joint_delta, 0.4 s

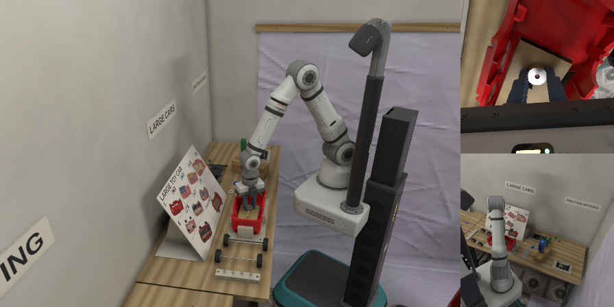R joints -59 27 126 0 27 89, 271 366 58, 0 0 -100, -49 -87 0, 25. Torso joints 482. Camera -390 1251 867, 58 -68 -45, -76 -64 -2

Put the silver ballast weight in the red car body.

R499500500498500503515
